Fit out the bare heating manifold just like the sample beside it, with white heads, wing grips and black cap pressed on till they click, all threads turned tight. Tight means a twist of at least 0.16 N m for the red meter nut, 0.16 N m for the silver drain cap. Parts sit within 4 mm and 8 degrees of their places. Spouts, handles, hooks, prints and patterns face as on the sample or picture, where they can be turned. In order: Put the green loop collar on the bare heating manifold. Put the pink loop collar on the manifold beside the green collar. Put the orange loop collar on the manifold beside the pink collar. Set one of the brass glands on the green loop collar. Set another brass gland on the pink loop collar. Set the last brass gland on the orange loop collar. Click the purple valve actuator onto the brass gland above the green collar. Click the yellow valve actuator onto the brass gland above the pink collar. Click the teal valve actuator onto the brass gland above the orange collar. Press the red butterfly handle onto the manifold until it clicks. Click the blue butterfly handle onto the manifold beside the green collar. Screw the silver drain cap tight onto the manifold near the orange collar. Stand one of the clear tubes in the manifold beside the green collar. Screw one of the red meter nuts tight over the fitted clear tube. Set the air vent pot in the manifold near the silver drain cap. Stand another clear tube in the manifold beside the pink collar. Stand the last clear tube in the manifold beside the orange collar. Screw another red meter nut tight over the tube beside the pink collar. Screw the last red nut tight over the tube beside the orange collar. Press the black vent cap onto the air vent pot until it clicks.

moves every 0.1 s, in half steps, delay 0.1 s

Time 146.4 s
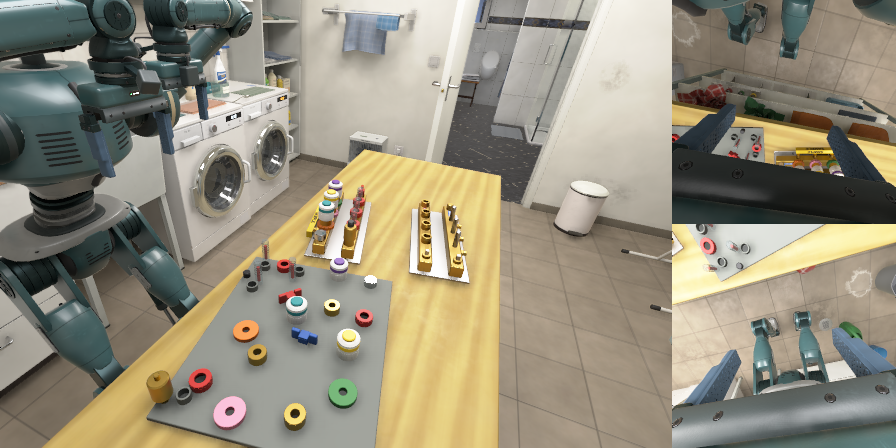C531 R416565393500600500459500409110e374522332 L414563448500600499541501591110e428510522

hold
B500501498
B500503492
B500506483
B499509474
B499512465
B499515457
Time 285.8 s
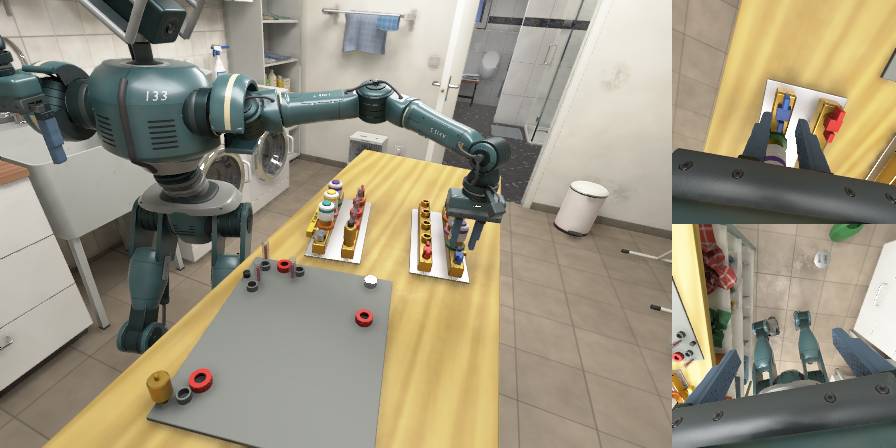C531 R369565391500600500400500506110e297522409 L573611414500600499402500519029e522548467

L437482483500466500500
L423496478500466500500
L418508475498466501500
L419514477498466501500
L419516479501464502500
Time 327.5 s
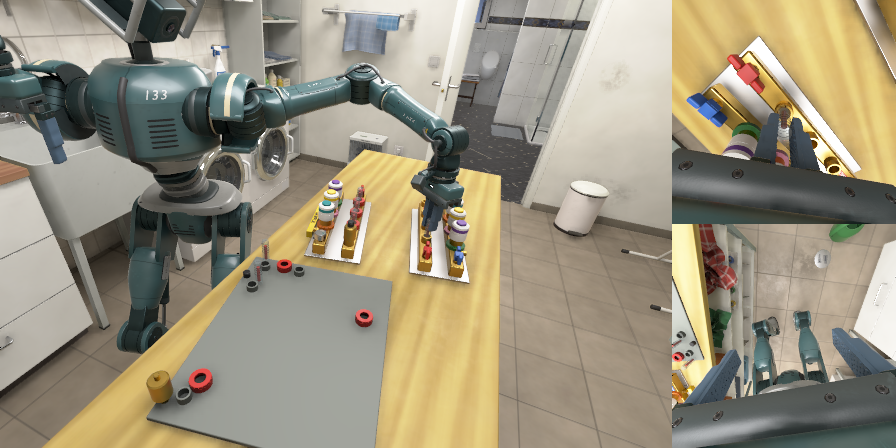C531 R369565391500600500400500506110e297522409 L560614434500600499457501590014e515543492

L500506500
hold
hold
L500500500500500500513
hold
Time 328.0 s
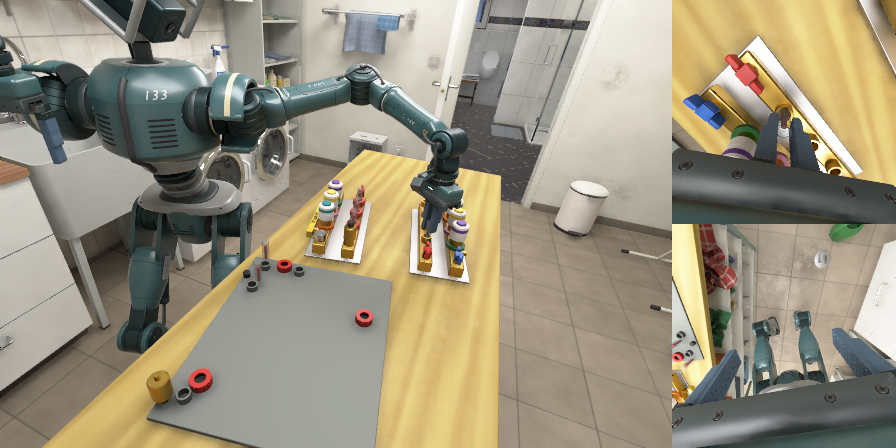C531 R369565391500600500400500506110e297522409 L560615434500600499457501590014e515543492

hold
hold
hold
hold
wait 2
L500488500
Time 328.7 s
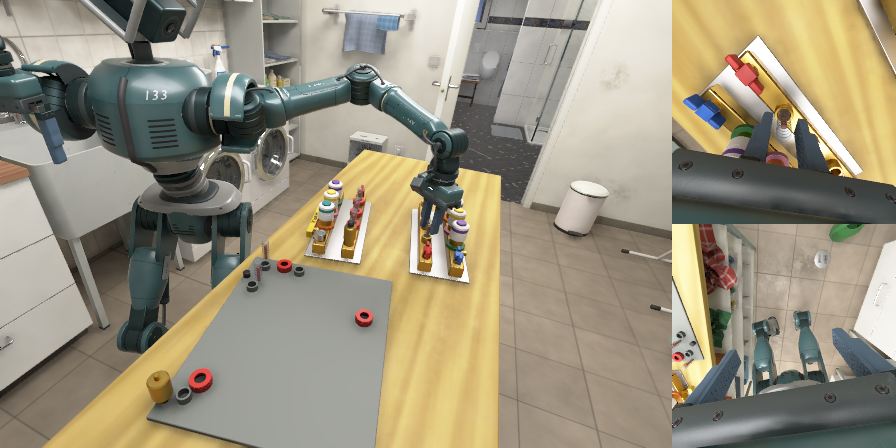C531 R369565391500600500400500506110e297522409 L560615434500600499457501590027e515543492

L500476500
L498462499
L495454495500498500500
L482460482500492500500
L464472467500486500518
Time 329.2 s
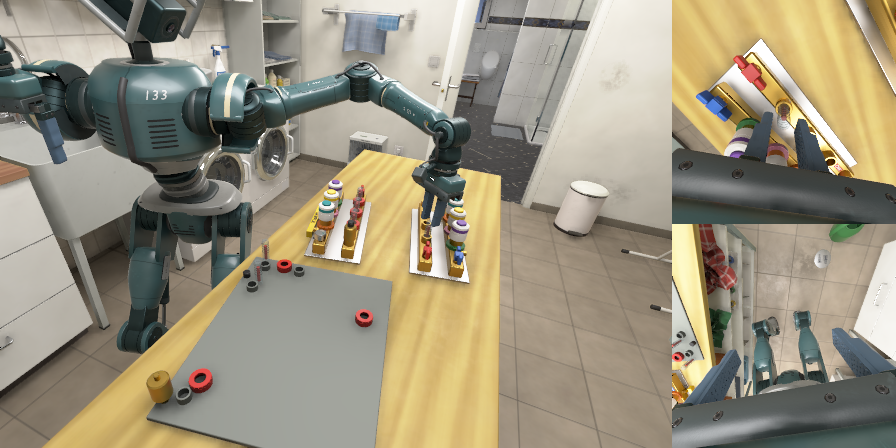C531 R369565391500600500400500506110e297522409 L559608433500600499456501590027e515542492

L444484447500484500500
L428490435500482500500
L420496429500482500500
L419498427500482500500e514508469
L419502425498482501500e518518462
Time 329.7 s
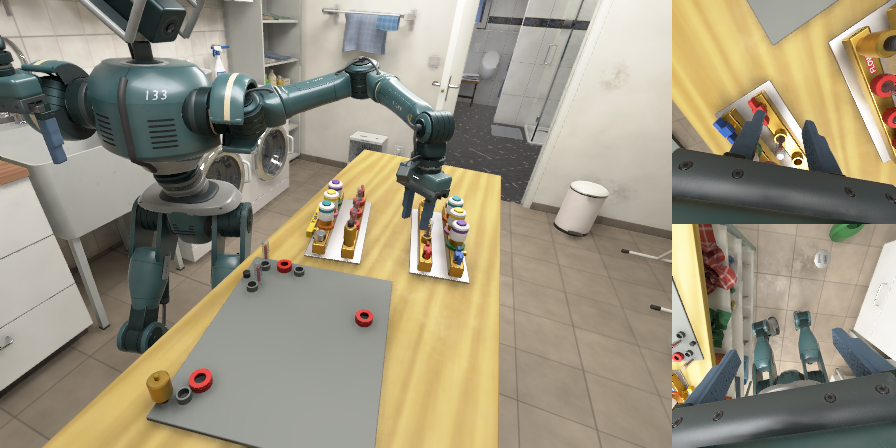C531 R369565391500600500400500506110e297522409 L544603420500600499444501583045e516539489

L419504425499482502500
L417506428501482502500
L417508428500484500500
L417508426500484500500
L417508426500482500500
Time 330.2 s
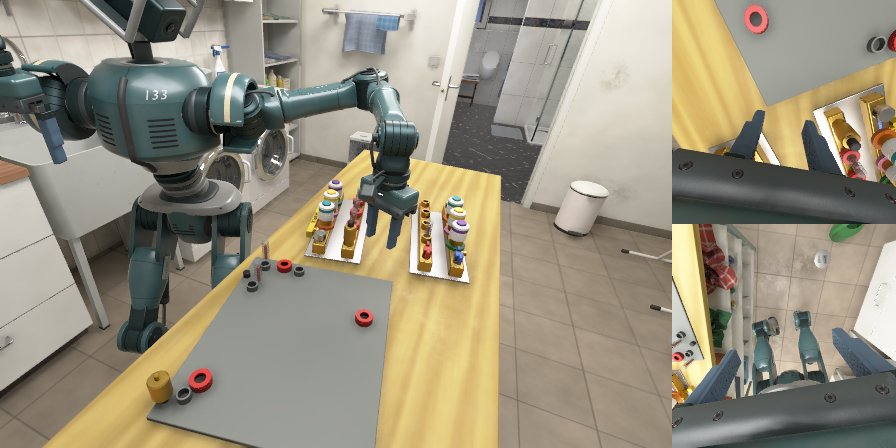C531 R369565391500600500400500506110e297522409 L523604401500600499432501573045e520545476

L417510428500482500500
L417512428498482501500
L419512427498482501500
L419514427500482500500
L417514428500482500500
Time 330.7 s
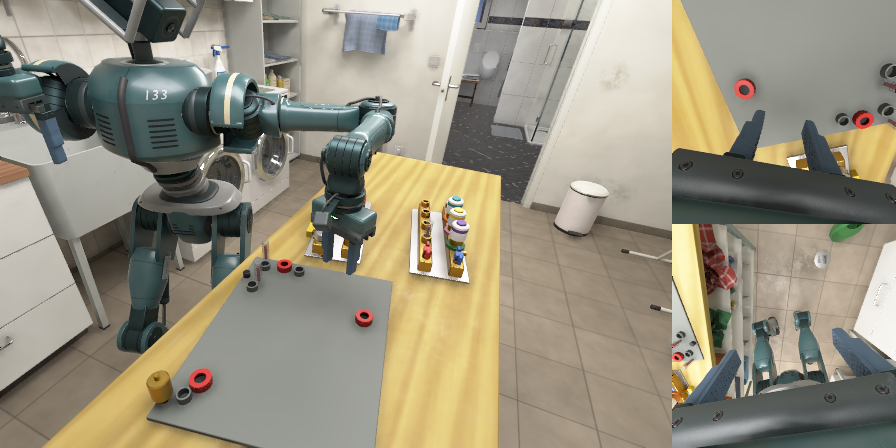C531 R369565391500600500400500506110e297522409 L501607382500600499421501561045e523558454

L417514428500482500500
L417514428500482500500
L419516427500484500500e455538407
L420518429500484500500
L420520429498482501500
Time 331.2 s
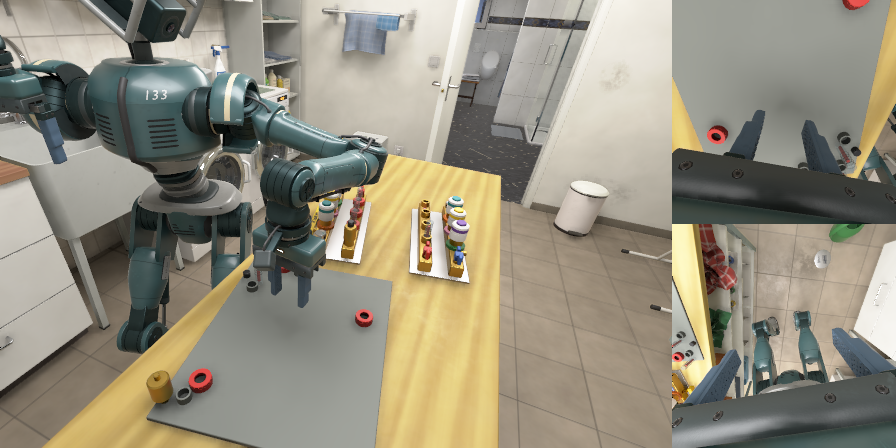C531 R369565391500600500400500506110e297522409 L480610363500600500412500548045e514573428

L418522430498482501500
L420524431499482498500
L423526433499484498500
L431528439498484501500
L445530451498482501500
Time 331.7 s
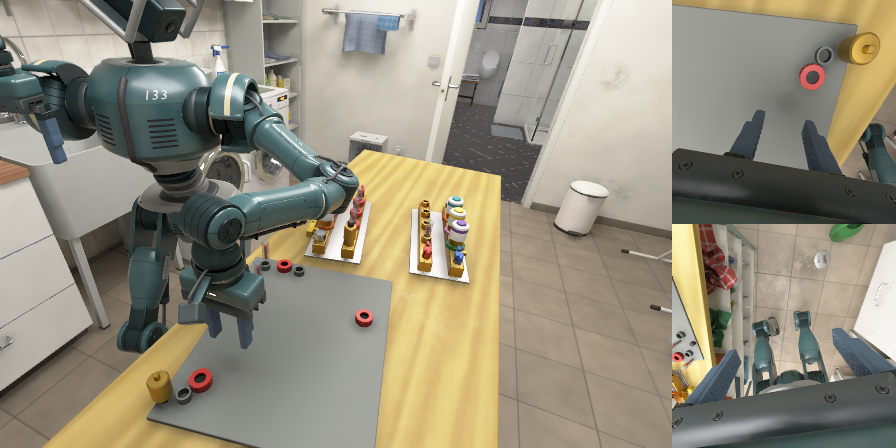C531 R369565391500600500400500506110e297522409 L459616345500600500406500533045e497579407

L461532465498484501500
L480528481498488501500
L494522493
L500514500500498500500
hold
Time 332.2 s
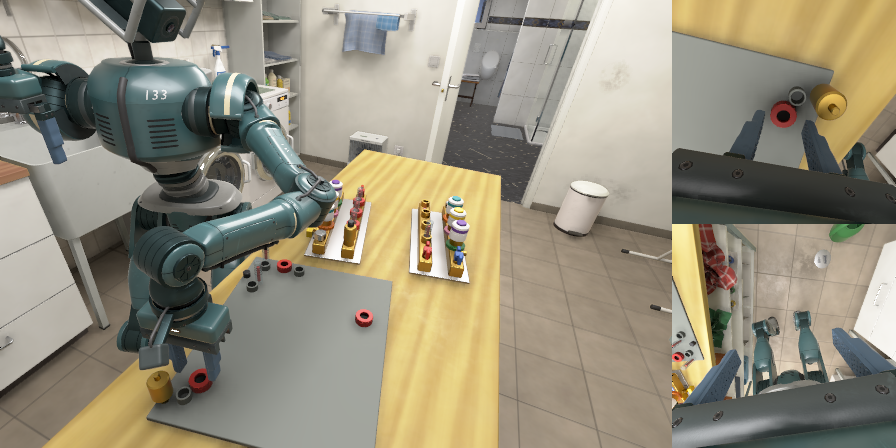C531 R369565391500600500400500506110e297522409 L450623336499600499402500521045e488582400

hold
hold
L501506502
L501514502
L502522501
L502526499
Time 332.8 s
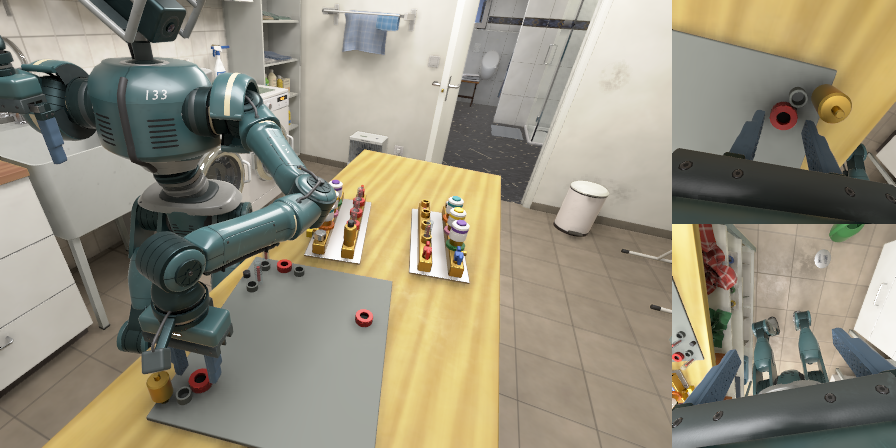C531 R369565391500600500400500506110e297522409 L450625337499600499402500521045e488583401

L500524500
L498516501
L500506500
hold
L500500500500500500460
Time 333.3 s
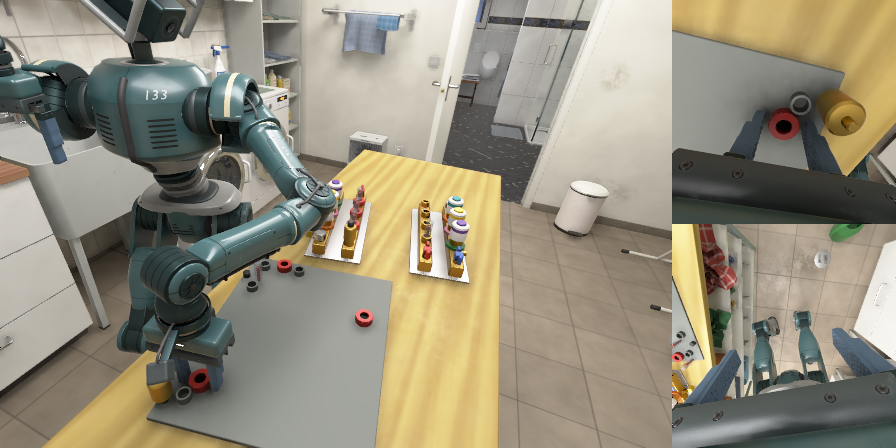C531 R369565391500600500400500506110e297522409 L450630337499600499402500521045e488584401

L500500500500500500460
L500500500500500500460
hold
hold
hold
L500488500
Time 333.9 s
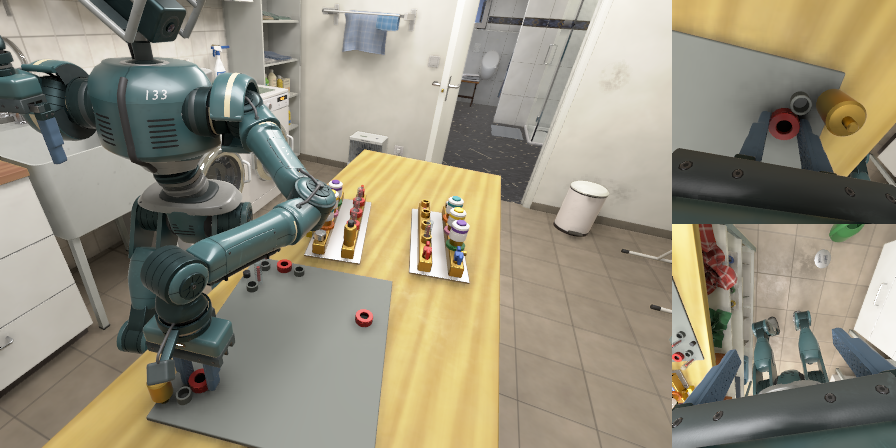C531 R369565391500600500400500506110e297522409 L450630337499600499402500521033e488584401

L500474500
L502460499500498500500
L505454505500492500500
L520456519500482500500
L539462535500470500500
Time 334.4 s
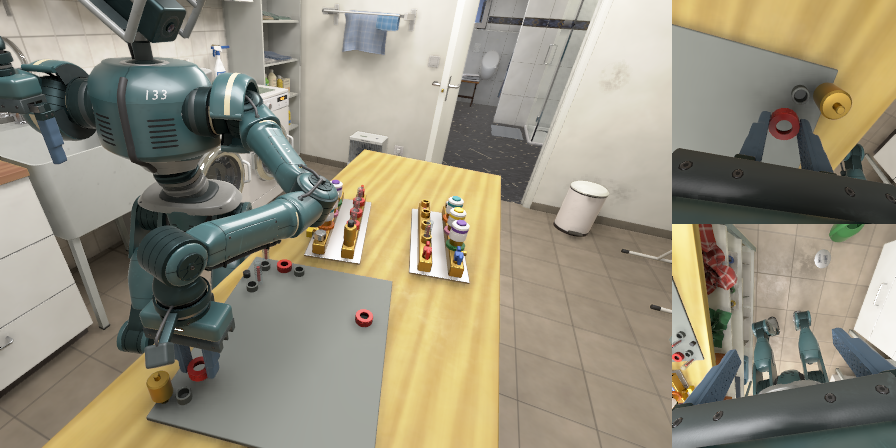C531 R369565391500600500400500506110e297522409 L451622338499600499402500517033e489582401

L558470550500464500500
L569472559502462499500
L572476565502462499500
L572478565502462501500
L572482565501464502500
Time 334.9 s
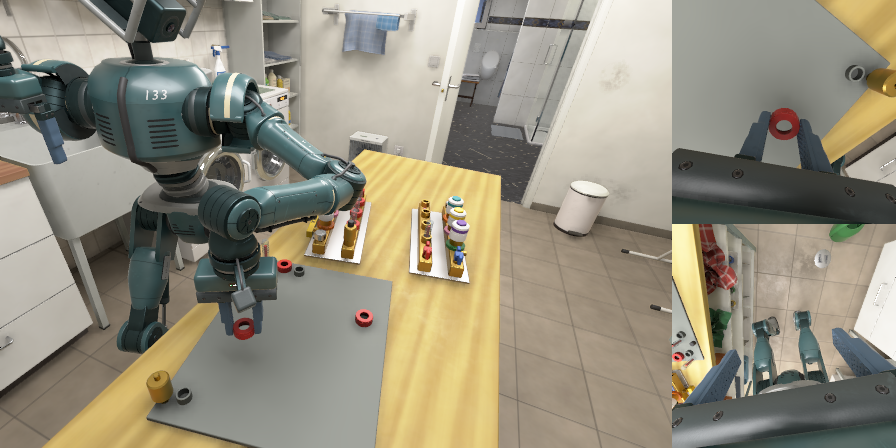C531 R369565391500600500400500506110e297522409 L467614352500600499401500485033e503579413

L574482564500464500500
L574484564502462499500
L574484564502462499500
L574486564500464500500
L575486566500464500500
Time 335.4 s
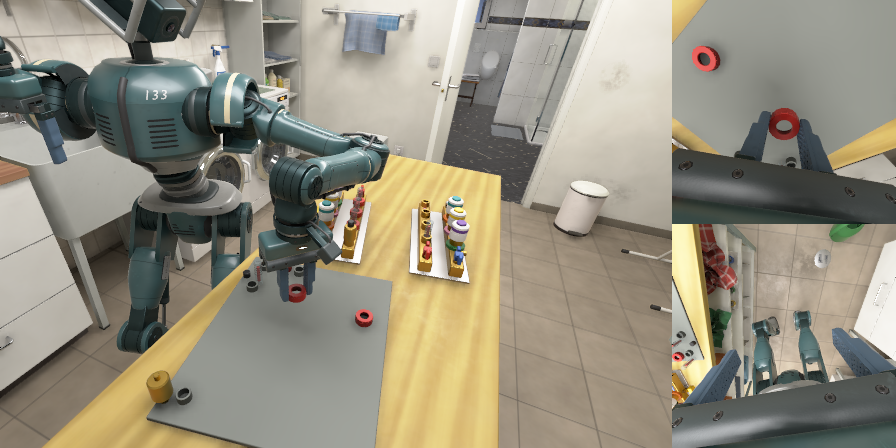C531 R369565391500600500400500506110e297522409 L487610369500600499412500453033e517572433

L575486566500462500500
L574486564500462500500
L574488564500464500500
L575488566501464502500
L575488568502462501500
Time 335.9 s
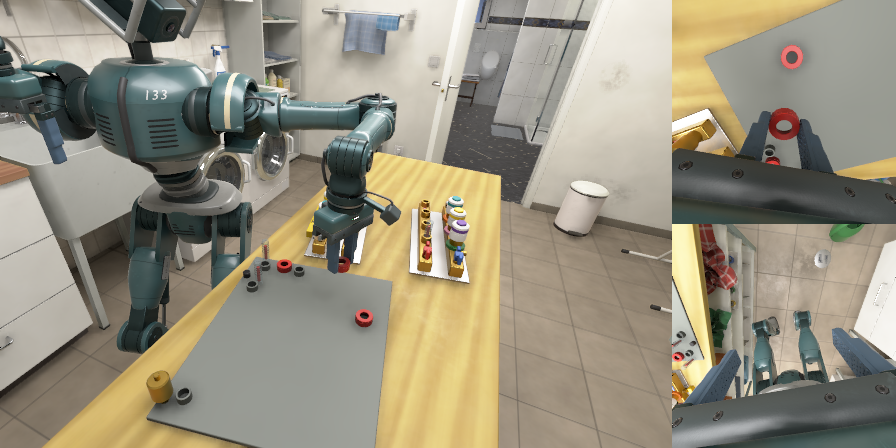C531 R369565391500600500400500506110e297522409 L506606386500600498432499426033e523555457

L577488566502462499500
L575490566499464498500e483454565
L575492566500464500500e481464566
L575492568500462500500
L575492566500462500500
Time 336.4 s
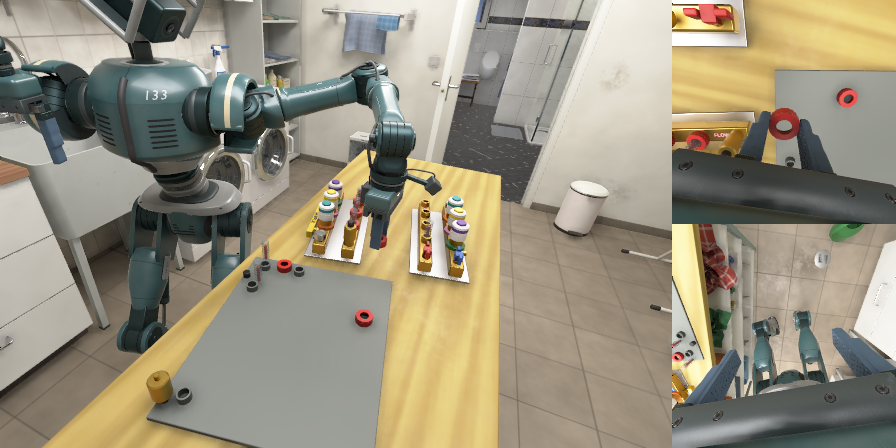C531 R369565391500600500400500506110e297522409 L526604404500600499461499408033e519540476

L575492566500464500500
L575492566502464499500
L575494566502464499500
L572496565501464498500e489494526
L572498565499464498500
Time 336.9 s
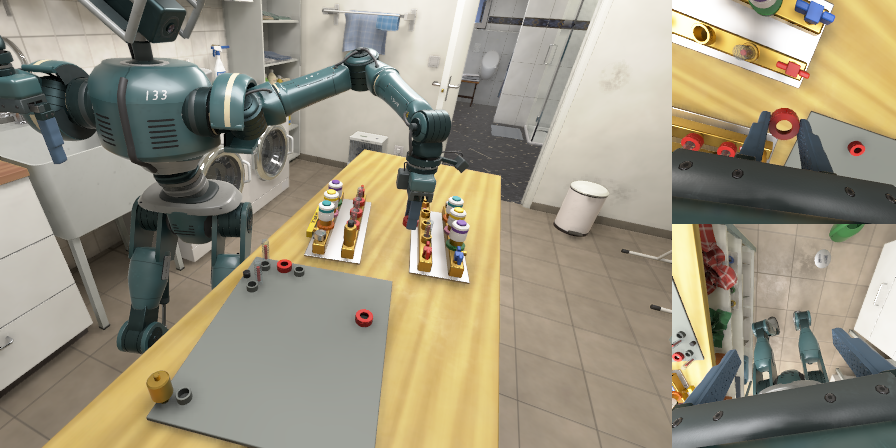C531 R369565391500600500400500506110e297522409 L545602421500600499494499400033e514534487

L567500560500462500500
L553506549500462500500
L539510535502466499500
L520514519502476499500
L508518506500486500500
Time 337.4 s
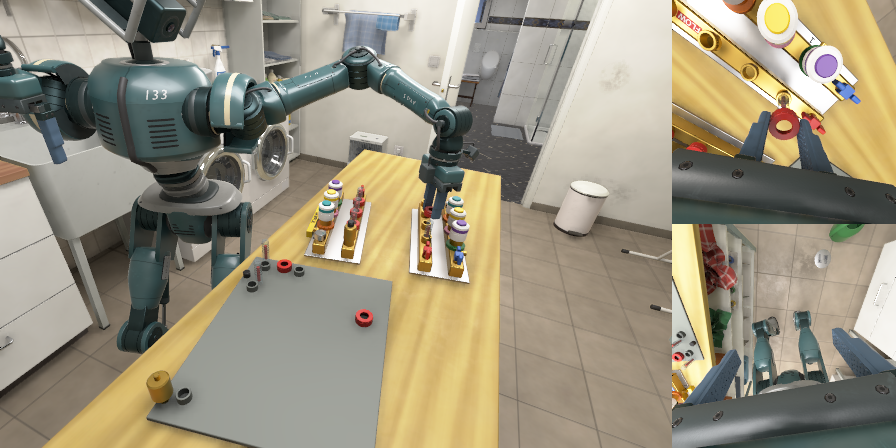C531 R369565391500600500400500506110e297522409 L559603434500600499526499403033e513533491

hold
hold
hold
L500500500
L500504500
L499508498
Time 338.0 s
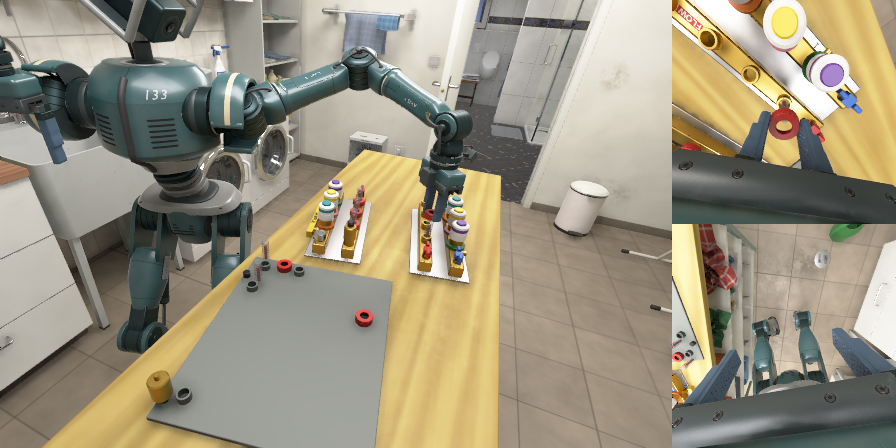C531 R369565391500600500400500506110e297522409 L560606434500600499530499405033e513534490

L499512498
L500512500
L498512501
L498510501
L500510500
